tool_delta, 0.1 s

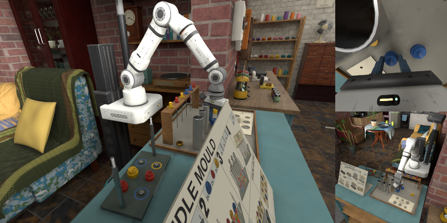R 220 376 750, 1 100 0, -59 0 81, 40. Base. Camera 416, -2 39 92, 100 5 0

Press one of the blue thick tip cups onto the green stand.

R500501451500500500490 B500500500
